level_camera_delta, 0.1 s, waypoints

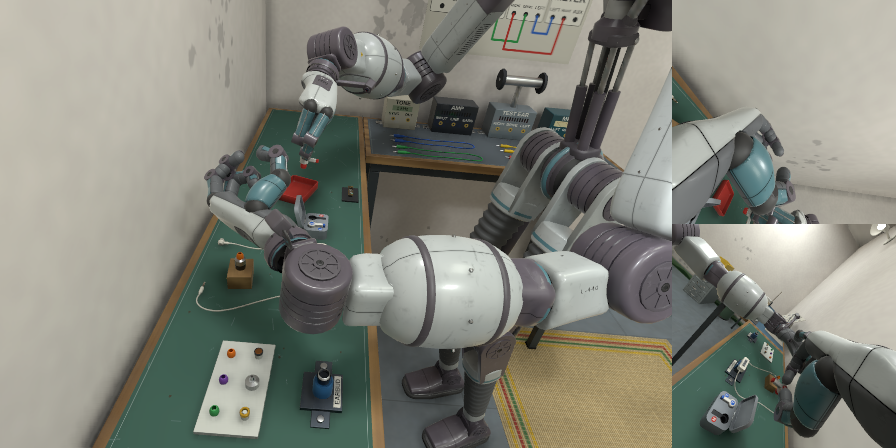R -34 336 721, -27 90 -35, -3 -37 -93, 2, tips 24 41 134, 27 70 136, 9 56 79. L -103 266 583, 3 -46 89, 89 -39 -23, 10, tips 24 -37 133, 26 -80 135, 8 -54 93. Camera 489, 5 55 83, 100 -9 0

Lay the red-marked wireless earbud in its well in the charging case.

R514549500521499497498t501506498i501494497m500500500 L500500499500500500501t500500500i501500500m500500500
